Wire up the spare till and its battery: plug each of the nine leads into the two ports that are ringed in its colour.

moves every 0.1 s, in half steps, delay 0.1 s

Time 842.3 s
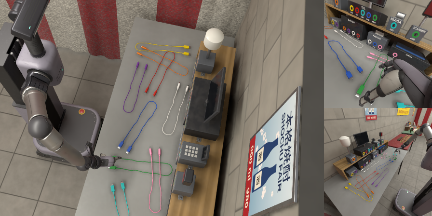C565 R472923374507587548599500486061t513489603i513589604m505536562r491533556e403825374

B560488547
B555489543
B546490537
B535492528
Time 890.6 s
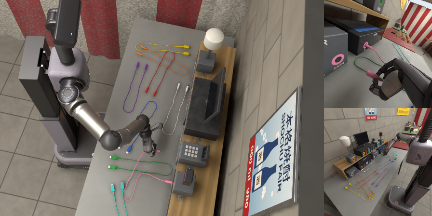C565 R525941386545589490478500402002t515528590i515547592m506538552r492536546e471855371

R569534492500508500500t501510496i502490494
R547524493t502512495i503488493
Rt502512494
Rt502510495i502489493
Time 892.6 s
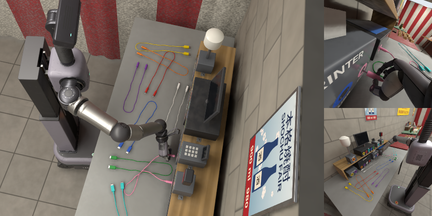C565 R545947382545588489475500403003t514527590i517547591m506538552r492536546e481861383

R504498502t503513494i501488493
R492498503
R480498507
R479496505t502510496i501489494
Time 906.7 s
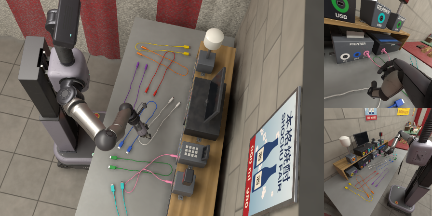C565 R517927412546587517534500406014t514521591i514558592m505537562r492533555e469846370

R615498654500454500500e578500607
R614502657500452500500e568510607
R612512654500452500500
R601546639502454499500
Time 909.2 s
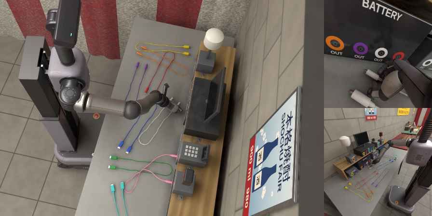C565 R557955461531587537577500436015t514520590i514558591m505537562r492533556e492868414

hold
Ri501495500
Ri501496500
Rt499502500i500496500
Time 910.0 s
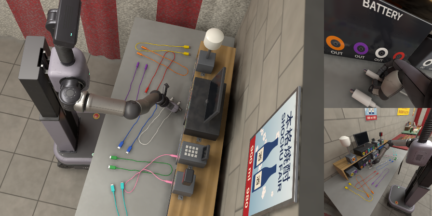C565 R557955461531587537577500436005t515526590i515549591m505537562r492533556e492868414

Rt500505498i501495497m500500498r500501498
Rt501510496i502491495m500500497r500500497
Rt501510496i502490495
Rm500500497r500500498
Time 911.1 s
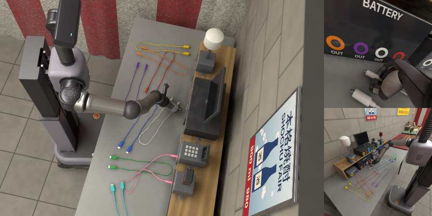C565 R557955461531587537577500436002t515528590i516548591m505537555r492534550e492869414

R497462500t501513494i502488493m500501498r500501498e501476482
R488438497500506500500t501511495i502490494
R471426494500514500500t500507498i501493497
R435426486498532501500t501505498i500494497r500501499
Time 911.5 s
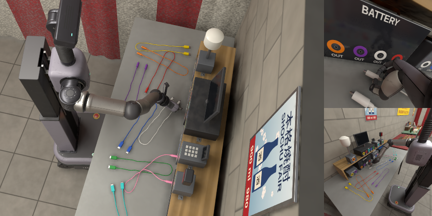C565 R557951461531587537576500435002t515528590i517548591m505537553r492535548e492866412

R402430477498550501500
R374434470498564501500t502507497i501493496
R367438461498572501500t501509496i501491495r500501500
R391454436497576502500t501510495i501490494
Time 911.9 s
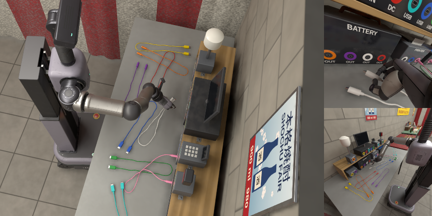C565 R545940458538588530561500420003t515527590i516548592m505538552r492536547e492858409

R430472407497580502500t501512495e494502468
R473490381497580502500t502513494i503489493
R504506363498578504500i503488493
R524514356500576503500t501511495i502490494
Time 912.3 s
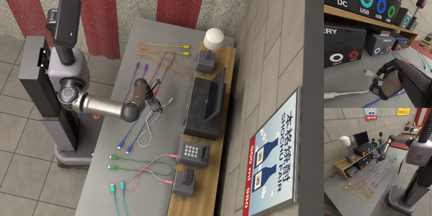C565 R532935446546588511524500403002t515528590i515547592m505538552r492536547e491856404

R534522356500572503500t501507497i502493497
R539532370498560501500t501506497i501494497
R541544391498546501500
R540552419498528501500
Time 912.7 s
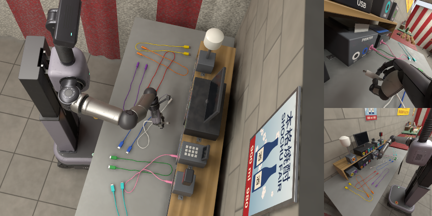C565 R536938423545589493485500401002t515528590i516548592m505538552r492536547e488859397

R536550447
R523536471499506498500
R512520486
hold
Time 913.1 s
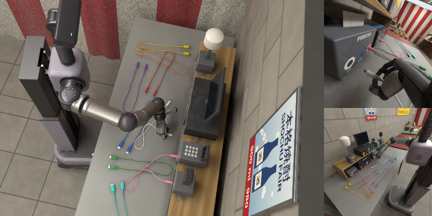C565 R541946412543589487473500404003t515527590i515548592m505538552r492536547e488864397

hold
hold
hold
R518498497500496500500
R535498494502494499500
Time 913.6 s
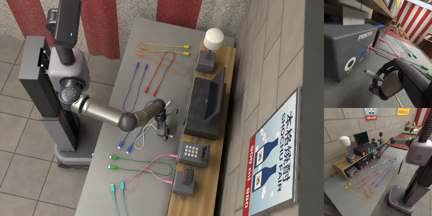C565 R542947411544589487473500404003t515527590i515548592m505538552r492536547e488865397

R547498493502492499500
R547498493
R539498496
R528496497499498498500
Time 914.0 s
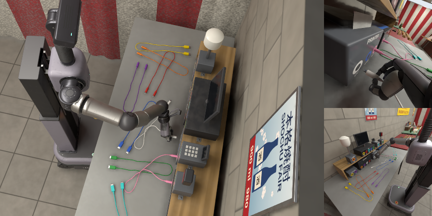C565 R548947410544589489476500403003t515527590i515548592m505538552r492536547e488865399

R517496500
hold
Ri501493496
Rt501508497i502492495
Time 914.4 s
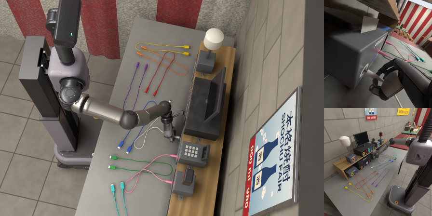C565 R552947409545589489476500403003t515528590i515548592m505538552r492536547e489866401

Rt501509496i502491494
Rt501510496i502490494
Rt502514493i502487492m500500501
R507498502t504522486i505480484
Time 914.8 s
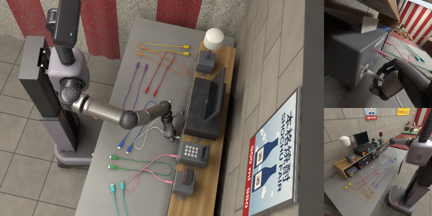C565 R552947409545589489477500403002t514528590i516547591m505538552r492536547e489866401

R514498505t505527481i506476479
R521498505
R524498505
R521498505m500500499
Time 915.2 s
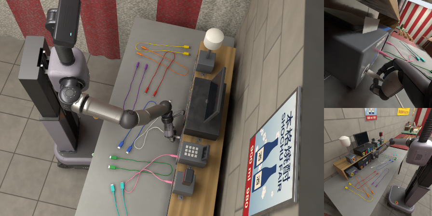C565 R553947409545589489476500403001t514529589i515548591m505538553r492536547e489867402

Rt505525482
R517496503
hold
hold
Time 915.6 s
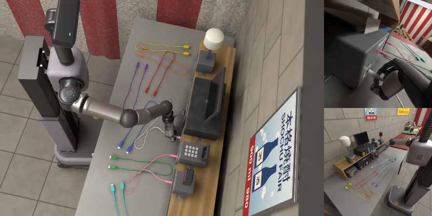C565 R554947409545589489476500403000t514530589i515548591m505538552r492536547e489867403

hold
R502498503
R497500502
R494500502
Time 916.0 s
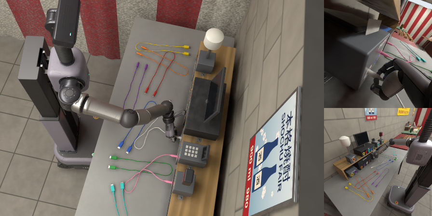C565 R554947409545589489476500403000t514530589i515548591m505538552r492536547e489867403

hold
hold
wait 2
Rt504520487i505480485
Rt501507496i502492496
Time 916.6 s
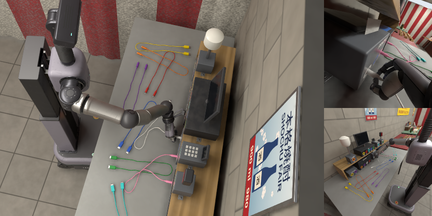C565 R554947409545589489476500403000t515530589i515548591m505538552r492536547e489867402

Rt500499500i500500501
Rt499498500i499502500
Rt499497500i499503500
Rt499496500i499503499
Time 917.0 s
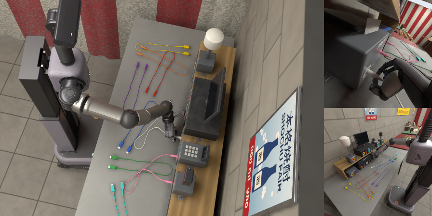C565 R553947409545589489477500403003t515528590i516550592m505538552r492536547e489867402

Rt499491502i499509500m500499504r500499504
Rt500494501m500500505
Ri499505500m500501506r500499504
Ri500501500m500500505r500499504
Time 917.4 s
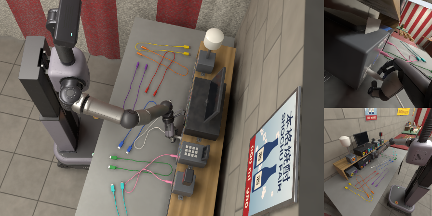C565 R554947410545589489477500403014t514521591i514557592m505537555r492535550e489867402

R497494502m500500504r500499504
R490482503m500499504e497490485
R478466506r500499502e496480474
R457448509
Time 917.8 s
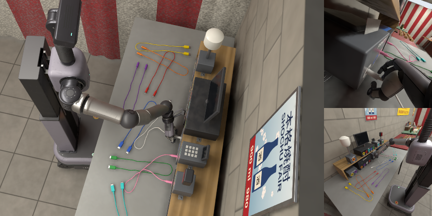C565 R553946410545589489477500403015t514520591i514558592m505537561r492534554e489866402

R439434512
R422424515
R410420519
R401424520
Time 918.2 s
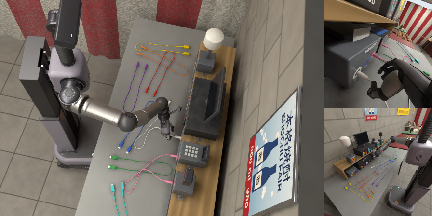C565 R546938411545588489477500403015t514520591i514558592m505537562r492533555e487860395

R398432520
R406452517
R422472515
R447488512
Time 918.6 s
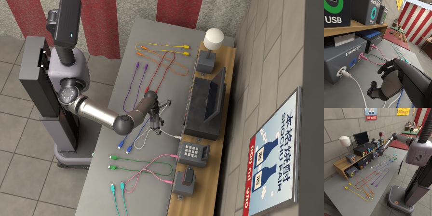C565 R529926415546588489477500403015t514520591i514558592m505537562r492533555e483851387

hold
hold
hold
hold
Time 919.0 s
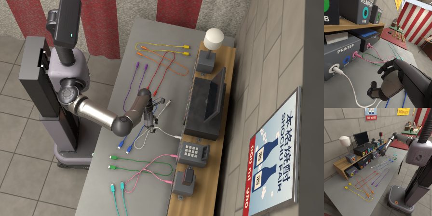C565 R524926416545588489477500403015t514520591i514558592m505537562r492533555e483851386

R498498501 B500501500
B503508500
B509520500
B515534499
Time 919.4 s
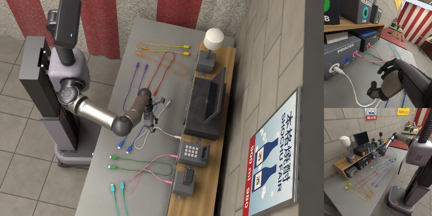C565 R525926418545588490477501403015t514520591i514558592m505537562r492533555e484851390

B520546499
B523553499
B524553499
B522549499
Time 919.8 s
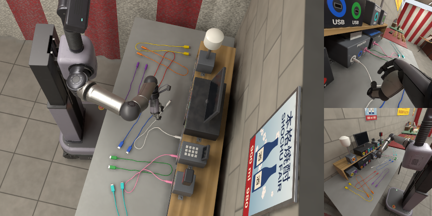C565 R533926437545589489476500403015t514520591i514558592m505537562r492533555e491851405

B518541500
B512529500
B506514500
hold
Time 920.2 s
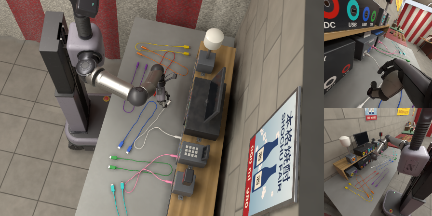C565 R541926453545589489476500403015t514520591i514558592m505537562r492533555e498851422

hold
hold
hold
hold
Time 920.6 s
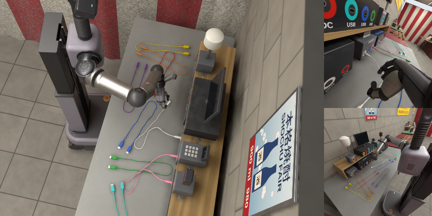C565 R540926452545589489476500403015t514520591i514558592m505537562r492533555e499851423

hold
hold
R498510507500474500500
R497522512499446498500
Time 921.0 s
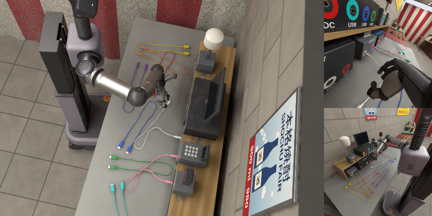C565 R540926452545589489476500403015t514520591i514558592m505537562r492533555e499851423

R497536520500412497500
R498548524500386497500
R496556522500370497500
R497560520502366499500e443502428
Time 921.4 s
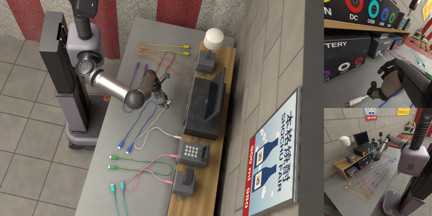C565 R541932455547588510522500402015t514520591i514558592m505537562r492533555e496850419

R495560516502384499500e448508436
R495554514500408500500e460514452
R494540509499442498500e478512474
Re488512487
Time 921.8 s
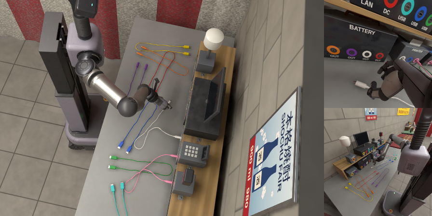C565 R540941459532588536575500434015t514520591i514558592m505537562r492533555e488852409

R498508504500488500500
R498502501
hold
hold
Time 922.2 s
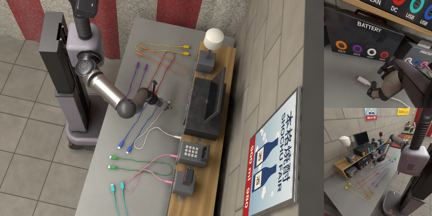C565 R540943459530588538579500438015t514520591i514558592m505537562r492533555e487852409

R505516506500498500500
R508536511500494500500
R513554518500492500500
R515562521500492500500
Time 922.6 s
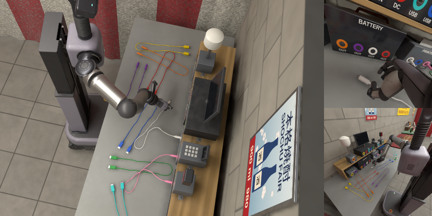C565 R541947460529588539580500440015t514520591i514558592m505537562r492533555e489855410

R515556521
R511546519
R508528514
hold
